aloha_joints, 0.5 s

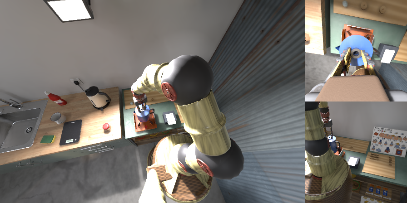R joints -30 1 39 105 0 35 12, 423 231 1130, 0 0 -100, 31 -95 0, 36. Torso joints 425. Base. Camera 41 187 1899, 50 -6 -87, -11 -99 0
[-0.531, 0.015, 0.684, 1.829, 0.000, 0.608, 0.216, 0.27, 0.425, 0.000, 0.000, 0.000]

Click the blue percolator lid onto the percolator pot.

[-0.530, 0.036, 0.693, 1.819, 0.002, 0.592, 0.213, 0.00, 0.424, 0.000, 0.000, 0.000]
